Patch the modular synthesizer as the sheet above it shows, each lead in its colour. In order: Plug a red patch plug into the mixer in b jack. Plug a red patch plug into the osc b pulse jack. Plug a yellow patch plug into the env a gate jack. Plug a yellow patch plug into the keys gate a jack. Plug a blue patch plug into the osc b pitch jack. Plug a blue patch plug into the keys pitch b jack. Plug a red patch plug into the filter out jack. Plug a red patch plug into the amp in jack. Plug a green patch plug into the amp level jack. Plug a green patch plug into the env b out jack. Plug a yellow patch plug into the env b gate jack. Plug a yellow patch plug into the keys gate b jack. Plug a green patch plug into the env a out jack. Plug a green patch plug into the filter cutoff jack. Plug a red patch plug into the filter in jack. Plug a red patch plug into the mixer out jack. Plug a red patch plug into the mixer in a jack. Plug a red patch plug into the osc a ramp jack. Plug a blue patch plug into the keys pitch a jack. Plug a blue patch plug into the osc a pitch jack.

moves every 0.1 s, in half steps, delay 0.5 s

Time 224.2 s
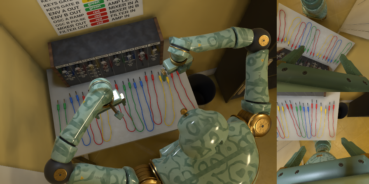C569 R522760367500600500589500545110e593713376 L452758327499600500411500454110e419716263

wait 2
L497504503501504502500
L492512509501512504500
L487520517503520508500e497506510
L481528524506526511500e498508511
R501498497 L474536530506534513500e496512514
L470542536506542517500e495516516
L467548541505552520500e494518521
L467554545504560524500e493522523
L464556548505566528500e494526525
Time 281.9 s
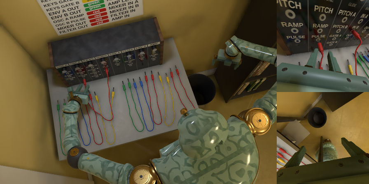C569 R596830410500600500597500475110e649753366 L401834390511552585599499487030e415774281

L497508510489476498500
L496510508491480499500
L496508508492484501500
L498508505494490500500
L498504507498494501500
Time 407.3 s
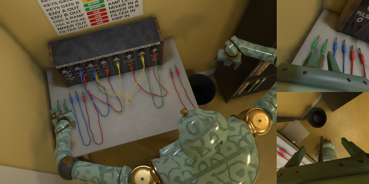C569 R596829410500600500597500475110e649753366 L367850360471565570592500539027e412770274

L498508501
hold
L499508503500500500473
hold
hold
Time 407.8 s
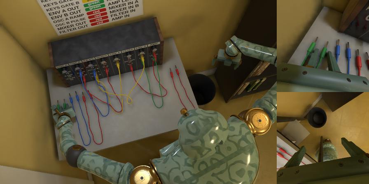C569 R596829410500600500597500475110e649753365 L366855366470565570592500539027e416775282

hold
L506504500
L507496496
L512480485
L516456471
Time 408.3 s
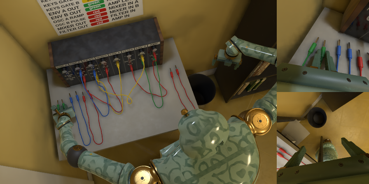C569 R596829410500600500597500475110e649753366 L365855365469564570592501540012e416775281

L518434466
L523420467
L531414479500502500500
L544412491499504498500
L558416508499504498500e494448464
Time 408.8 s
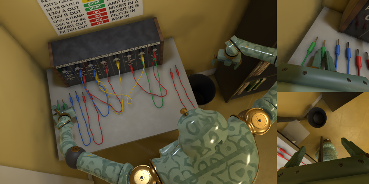C569 R596830410500600500597500475110e649753365 L367853364470565570592500540012e413771274

L572422520500504500500
L584432528500506500500
L589436533502506499500
L595444535502506499500
L599458536500506500500
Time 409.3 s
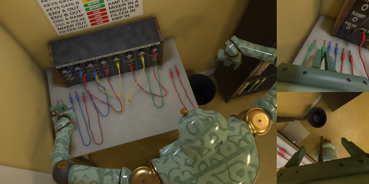C569 R596829410500600500597500475110e649753366 L374832358471565570592500539012e408755261

L601472535500506500500
L603482536500506500500
L605492536500506500500
L608496537499506498500
L608498537501506497500
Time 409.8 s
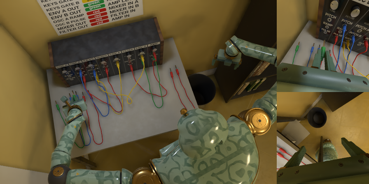C569 R596829410500600500597500475110e649753365 L397817365474565571594500535012e408751260

L608500537500508500500
L605500536500508500500
L608500537500506500500e529500579
L601506535500506500500e535504579
L595514535500506500500e539512576
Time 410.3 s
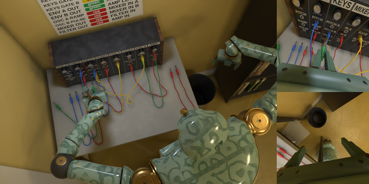C569 R596829410500600500597500475110e649753365 L424814375478565572595500530012e411751274

L575528534e537522564
L549542532
L519544531502502499500
L493540534
L472530535
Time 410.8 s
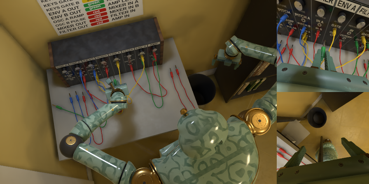C569 R596829410500600500597500475110e649753365 L452815384481565574597500524012e419753294

L463518534
L465506529
L477500519
L486498509
L495498504
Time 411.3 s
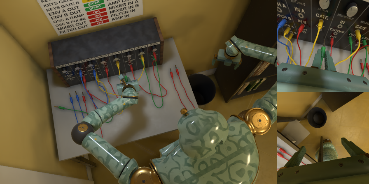C569 R596830410500600500597500475110e649753365 L459825394483565574597500523012e425760303

hold
L500498500
hold
L498498501
L497498503
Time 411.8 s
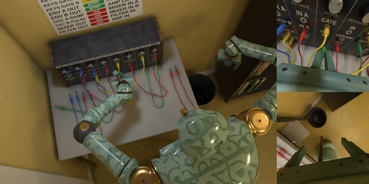C569 R596830410500600500597500475110e649753365 L453826399483565574597500522012e425760303

L496498508498500501500
L494496515
L492496520
L491498522
L493498523
L496498525
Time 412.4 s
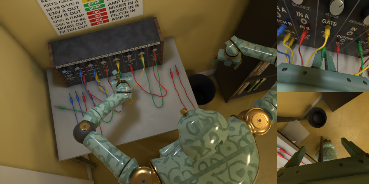C569 R596830410500600500597500475110e649753365 L452826400483565574597500523012e426760304

L494498525500498500500
L492500526
L491500530
L491500530
L489498536
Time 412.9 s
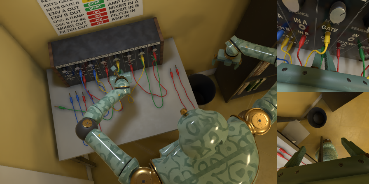C569 R596829410500600500597500475110e649753365 L450826406483565574597500522012e428759307

L490498537
L490500533
hold
hold
hold
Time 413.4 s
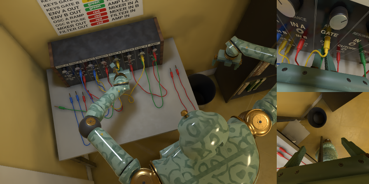C569 R596829409500600500597500475110e649753365 L449826409484566573597499523012e431759310

L494500521
L497498510
L500498500
L501498497
hold
hold
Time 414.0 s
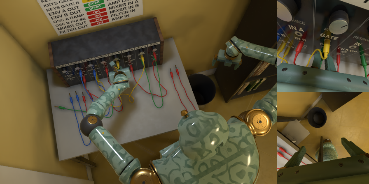C569 R596829409500600500597500475110e649753365 L449826411483566573597499523012e432759311

hold
L500500506
L498500513
L497500522
L495500527
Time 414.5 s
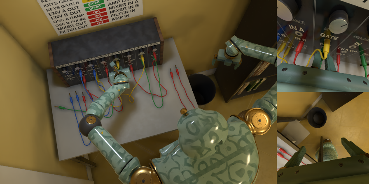C569 R596829410500600500597500475110e649753365 L449826411483565574597500523012e431760310

L493502528
hold
hold
L495500523
L498500511
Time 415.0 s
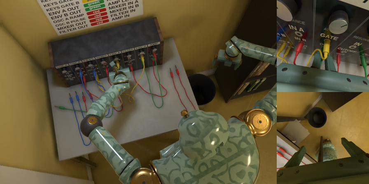C569 R596829409500600500597500475110e649753365 L449826411483566573597500523012e432760311

L500500500
L501500497
hold
hold
hold
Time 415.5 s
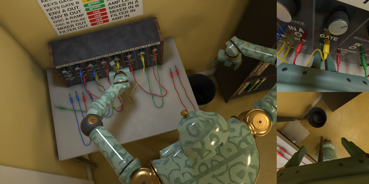C569 R596829410500600500597500475110e649753365 L449826411482566573597500524012e432759311

L502500499500502500511
hold
hold
hold
L500498500
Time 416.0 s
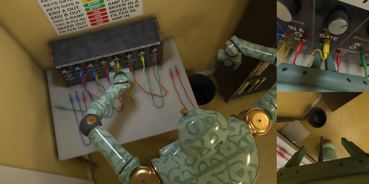C569 R596829410500600500597500475110e649753366 L449826411482565574597500524012e431760310

L501492496
L502484487
L507470470
L514458453
L518450435
L518450422e465462455
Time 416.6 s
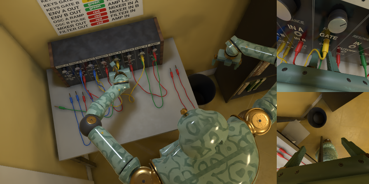C569 R596830410500600500597500475110e649753365 L449826411483565574597500523023e431759310

L512454418500496500500
L501468422500490500500
L477486434500482500500
L456502445500476500500
L438514456498468501500
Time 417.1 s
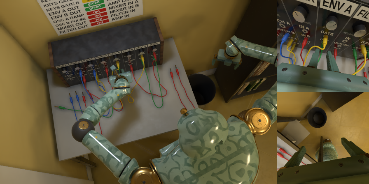C569 R596830410500600500597500475110e649753365 L452816397483565574597500523023e423752301

L428522461498464501500
L424526463498462501500
L422526463498462501500
L424526463500462500500
L424524463501462502500e494508489
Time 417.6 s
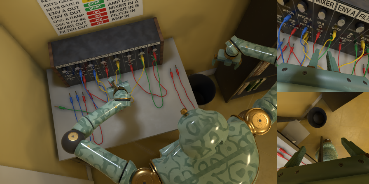C569 R596830410500600500597500475110e649753366 L444813381470565570592500539023e417750291

L424524463499462503500
L426524464498462501500
L426524462498462501500
L425524460500462500500
L425524460501462502500
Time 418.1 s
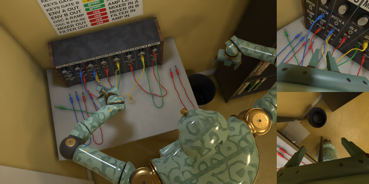C569 R596830410500600500597500475110e649753365 L424820372449565556574500568023e415754286

L428524461498462501500
L430528467498466501500
L432530475500472500500e504510505
L437536483500480500500
L439538494500488500500
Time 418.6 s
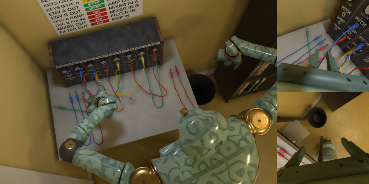C569 R596829410500600500597500475110e649753365 L405826362433565536547500588023e414758284

L442546503498494501500
L444546511
L450546513
L455540511
L467528509
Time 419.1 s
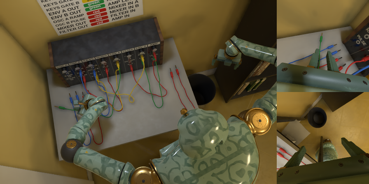C569 R596830410500600500597500475110e649753366 L387835357427565519526500597023e415762285

L479518505
L492508503
hold
hold
hold
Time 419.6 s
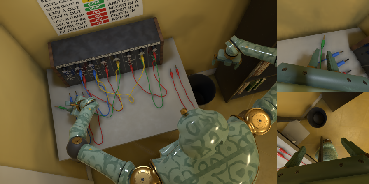C569 R596830410500600500597500475110e649753366 L374845360426565518525501597023e418769289

L492504501
L484508503
L472516505
L465522508
L460526507500498500500
L462526507
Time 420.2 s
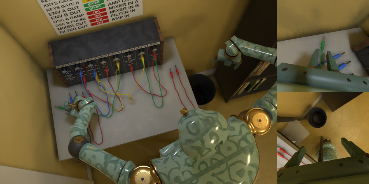C569 R596830410500600500597500475110e649753365 L373847360426565519525501597023e418770290

L472528505
L482526502
L490518501
L494510500
L494512500500500500477
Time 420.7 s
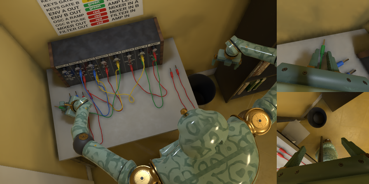C569 R596830410500600500597500475110e649753365 L364852363426565518524501597023e423776295

hold
hold
hold
L499508496
L505500496
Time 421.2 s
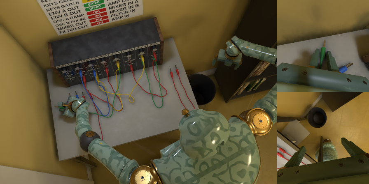C569 R596829410500600500597500475110e649753365 L362855363426565518524501597012e427780298

L513482494
L523458494
L528432495e464440470
L533416497500502500500e464434468
L539410502500506500500e467436467
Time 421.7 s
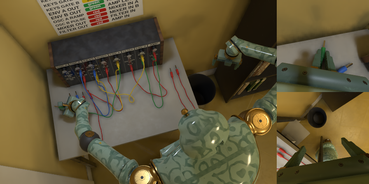C569 R596830410500600500597500475110e649753366 L362855363426564518524500597012e426779297

L546410510500510500500e476442466
L560416515500516500500e482448472
L575424523500522500500
L587434527502526499500
L593442530502528499500
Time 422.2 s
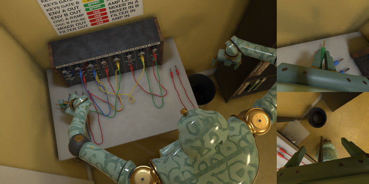C569 R596830410500600500597500475110e649753365 L369839362426565520527501596012e417766289

L598450532500530500500
L602458533500532500500
L607468533500532500500e504480511
L607478533502532499500e509482520
L608488533499532498500
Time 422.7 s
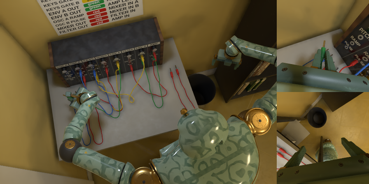C569 R596830410500600500597500475110e649753366 L389821368432565534545500589012e414755284

L609492535499534498500
L610500532500534500500
L611500534502534499500
L611498534502534499500
L611496534501534497500e524496540
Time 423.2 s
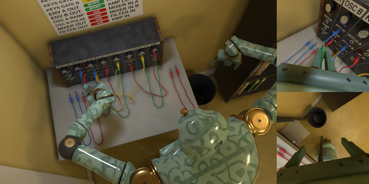C569 R596829410500600500597500475110e649753365 L416814376444565552568501573012e416751288

L610500532499534498500e527496542
L608504531500534500500e529502543
L602510533502532499500
L588518533502528499500
L561524536502520499500
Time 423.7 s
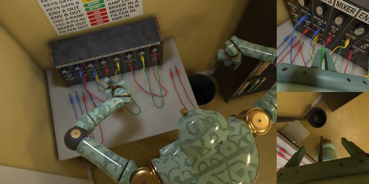C569 R596830410500600500597500475110e649753366 L445814385462565566587500549012e421751297

L534532539500514500500
L511538538
L496536537
L491530530
L491520522
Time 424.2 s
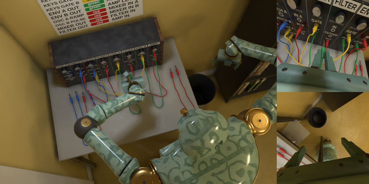C569 R596829410500600500597500475110e649753365 L469817394480565574597500526012e429754308

L495512510
L497504503
hold
hold
L497498503
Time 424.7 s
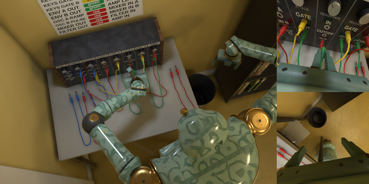C569 R596830410500600500597500475110e649753365 L470826403483565574597500522012e434760313

L494498508
L492498513499502498500
L491498518
L491496522
L494498525
L494498525
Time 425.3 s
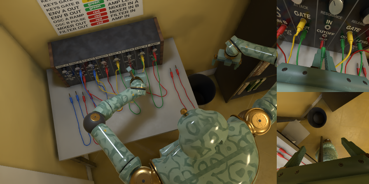C569 R596830410500600500597500475110e649753365 L469826404483565574597500523012e435761313

L492500526
L492500526
L491500529
L491500530
L490500533
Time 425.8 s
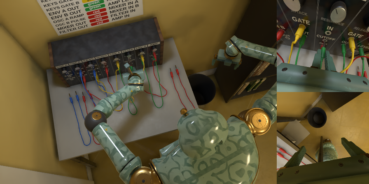C569 R596830410500600500597500475110e649753365 L467826410484565574598500522012e437760315

L491500529
L493500522
L491500524
hold
hold
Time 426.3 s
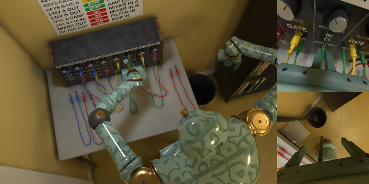C569 R596829410500600500597500475110e649753365 L466826415484566573598499522012e441760318

L493500522
L493500517
L497500510
L499500503
L501500496
hold
L501498496
